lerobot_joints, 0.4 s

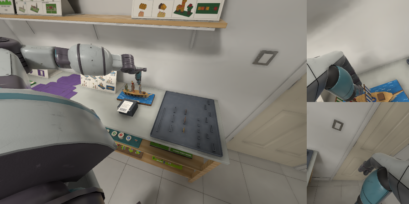R joints 109 56 -51 119 -108 102 -127, 648 -246 496, 0 0 -100, 100 0 0, 119, tips 21 -14 152, 30 130 154, 6 130 155. L joints 85 99 -75 118 42 -61 82, 566 658 188, 10 7 -99, -71 -70 -12, 0, tips 21 -48 153, 25 -66 156, 9 -55 81. Torso joints 475. Base. Head 48 44. Camera 174 61 641, 49 53 -69, 74 -68 0
{"right_j1.pos": 108.7, "right_j2.pos": 56.2, "right_j3.pos": -51.0, "right_j4.pos": 118.9, "right_j5.pos": -108.2, "right_j6.pos": 102.2, "right_j7.pos": -127.0, "right_grip.pos": 100, "right_thumb_x.pos": 21.3, "right_thumb_y.pos": -13.6, "right_thumb_z.pos": 151.9, "right_index_x.pos": 30.0, "right_index_y.pos": 129.6, "right_index_z.pos": 153.6, "right_middle_x.pos": 5.7, "right_middle_y.pos": 130.3, "right_middle_z.pos": 154.5, "left_j1.pos": 84.6, "left_j2.pos": 98.6, "left_j3.pos": -75.4, "left_j4.pos": 117.8, "left_j5.pos": 42.4, "left_j6.pos": -61.2, "left_j7.pos": 82.2, "left_grip.pos": 0, "left_thumb_x.pos": 21.5, "left_thumb_y.pos": -47.7, "left_thumb_z.pos": 153.3, "left_index_x.pos": 24.7, "left_index_y.pos": -66.2, "left_index_z.pos": 155.5, "left_middle_x.pos": 8.8, "left_middle_y.pos": -55.1, "left_middle_z.pos": 81.1, "t1.pos": 475.3, "forward.pos": 0.0, "left.pos": 0.0, "turn_left.pos": 0.0, "pan.pos": 47.5, "tilt.pos": 44.0}

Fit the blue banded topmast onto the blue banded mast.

{"right_j1.pos": 108.7, "right_j2.pos": 56.2, "right_j3.pos": -51.0, "right_j4.pos": 118.9, "right_j5.pos": -108.2, "right_j6.pos": 102.2, "right_j7.pos": -127.0, "right_grip.pos": 100, "right_thumb_x.pos": 21.2, "right_thumb_y.pos": -13.5, "right_thumb_z.pos": 151.9, "right_index_x.pos": 30.0, "right_index_y.pos": 129.5, "right_index_z.pos": 153.6, "right_middle_x.pos": 5.7, "right_middle_y.pos": 130.2, "right_middle_z.pos": 154.5, "left_j1.pos": 84.3, "left_j2.pos": 99.0, "left_j3.pos": -76.0, "left_j4.pos": 117.8, "left_j5.pos": 41.0, "left_j6.pos": -59.4, "left_j7.pos": 82.9, "left_grip.pos": 0, "left_thumb_x.pos": 23.1, "left_thumb_y.pos": -54.7, "left_thumb_z.pos": 151.3, "left_index_x.pos": 25.7, "left_index_y.pos": -59.6, "left_index_z.pos": 153.5, "left_middle_x.pos": 8.8, "left_middle_y.pos": -55.1, "left_middle_z.pos": 81.1, "t1.pos": 475.3, "forward.pos": 0.1, "left.pos": 0.1, "turn_left.pos": 0.0, "pan.pos": 47.5, "tilt.pos": 44.0}
